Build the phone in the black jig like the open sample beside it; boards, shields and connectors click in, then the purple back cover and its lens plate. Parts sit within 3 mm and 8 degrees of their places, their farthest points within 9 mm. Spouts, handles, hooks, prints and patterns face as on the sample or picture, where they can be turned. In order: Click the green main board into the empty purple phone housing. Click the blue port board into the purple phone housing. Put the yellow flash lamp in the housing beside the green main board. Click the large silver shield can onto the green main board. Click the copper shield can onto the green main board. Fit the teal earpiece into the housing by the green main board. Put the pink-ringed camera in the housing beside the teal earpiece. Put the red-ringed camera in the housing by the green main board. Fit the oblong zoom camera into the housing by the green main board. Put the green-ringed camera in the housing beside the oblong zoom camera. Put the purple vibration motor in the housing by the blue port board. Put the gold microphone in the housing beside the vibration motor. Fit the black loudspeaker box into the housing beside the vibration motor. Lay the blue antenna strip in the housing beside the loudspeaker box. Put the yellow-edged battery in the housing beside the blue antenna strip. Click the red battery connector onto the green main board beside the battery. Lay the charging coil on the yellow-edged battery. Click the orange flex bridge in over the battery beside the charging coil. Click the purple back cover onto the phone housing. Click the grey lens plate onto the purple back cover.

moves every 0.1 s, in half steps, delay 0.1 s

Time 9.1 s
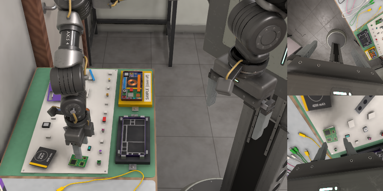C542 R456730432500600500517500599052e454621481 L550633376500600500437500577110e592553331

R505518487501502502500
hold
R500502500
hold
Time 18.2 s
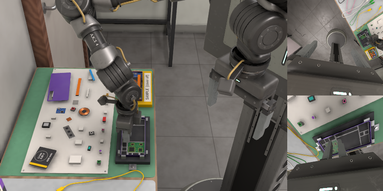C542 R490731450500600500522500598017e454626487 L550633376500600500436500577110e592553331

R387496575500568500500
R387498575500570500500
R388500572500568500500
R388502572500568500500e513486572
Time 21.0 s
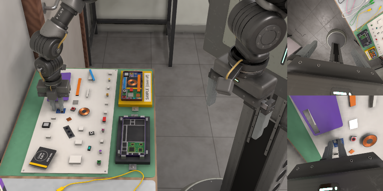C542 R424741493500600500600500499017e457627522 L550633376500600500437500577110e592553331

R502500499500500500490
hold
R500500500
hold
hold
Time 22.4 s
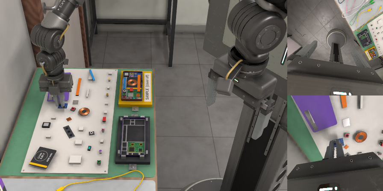C542 R429733491500600500600500499008e458623526 L550633376500600500436500577110e592553331

R617480472e508488525
R630488470e504492513
R635494467
R637498466
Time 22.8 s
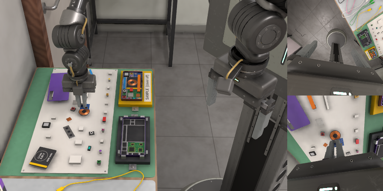C542 R453729486499600500600501499008e460620532 L550633376500600500436500577110e592553331

R637504466
R635508467
R627512469
R617514472e486542422
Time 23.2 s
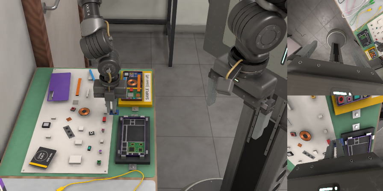C542 R480730479499600500600501499008e458625527 L550633376500600500436500577110e592553331

R596514478
R574512482
R548508488
R526506494499498498500
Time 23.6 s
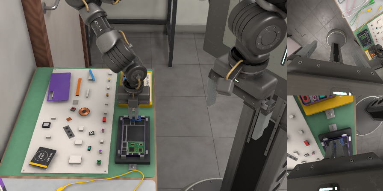C542 R498733475500600500600500499008e456633512 L550633376500600500437500577110e592553331

hold
hold
hold
hold
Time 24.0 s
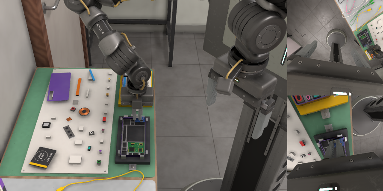C542 R500733475500600500600500500008e457635510 L550633376500600500437500577110e592553331

hold
R500506500
R500514500501500502500
R500518500
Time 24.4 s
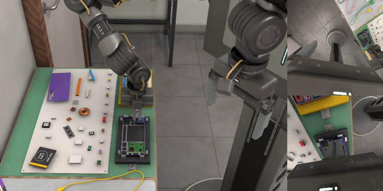C542 R500734475500600500600500500008e457635510 L550633376500600500437500577110e592553331

R500516500
R500510500
R500504500500500500505
hold
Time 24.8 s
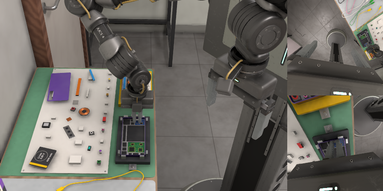C542 R500737474500600500600500500008e457637510 L550633376500600500436500577110e592553331

hold
hold
hold
R500494500
R500488500500500500487
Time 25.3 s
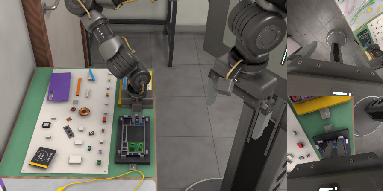C542 R500737474500600500600500500013e457637510 L550633376500600500436500577110e592553331

R500490500
hold
hold
hold
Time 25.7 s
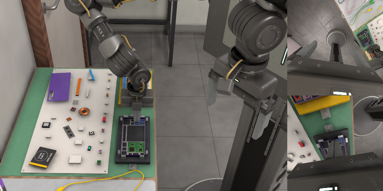C542 R500735474500600500600500500000e457636510 L550633376500600500436500577110e592553331

hold
R502502499
R502506499
R500510500
R500510500
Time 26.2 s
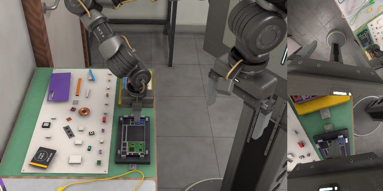C542 R500736474500600500600500500000e457637509 L550633376500600500437500577110e592553331

R500512500
R501514502
hold
R501514502
hold
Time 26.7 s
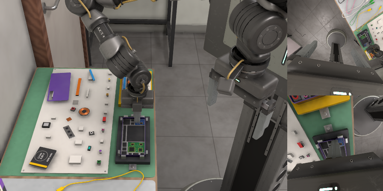C542 R500736474499600500600501500000e457637510 L550633376500600500436500577110e592553331

hold
R501518502
R500524500
R498528501
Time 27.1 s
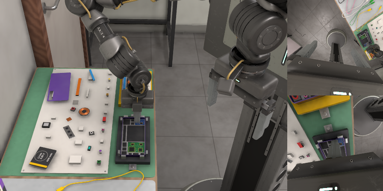C542 R500736474499600500600501500000e457637510 L550633376500600500437500577110e592553331

R499530503
R501530502
hold
hold
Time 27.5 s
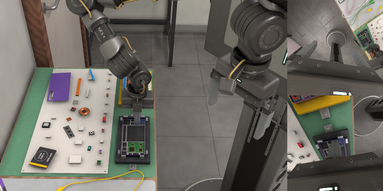C542 R500737474499600500600501500000e457638510 L551633376499600500437500577110e592553331

R501522502
R501512502
R501496502
R499482503499500498519
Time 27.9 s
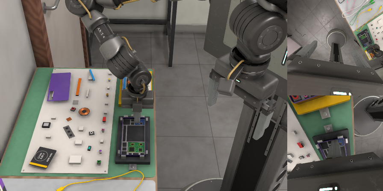C542 R500737474499600500600501500000e457638510 L550633376500600500437500577110e592553331

R494474514
R487474528e500468540
R475480554
R464484577
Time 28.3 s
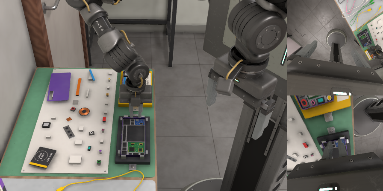C542 R498732478500600500600500500019e457634514 L550633376500600500436500577110e592553331

R454490598
R449494610
R447498615
R449500614
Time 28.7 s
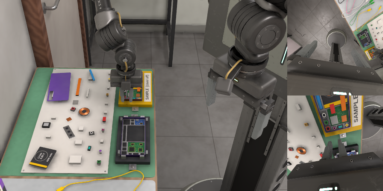C542 R489730498500600500600500500019e465626541 L550633376500600500437500577110e592553331

R448502612
R446504609
R449508605
R455512595
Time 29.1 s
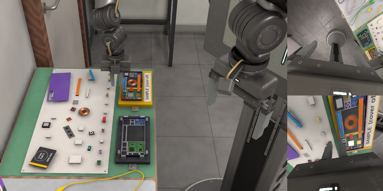C542 R478731521500600500600500500019e480618563 L550633376500600500436500577110e592553331

R463512580
R472510561
R483506537
R489504519
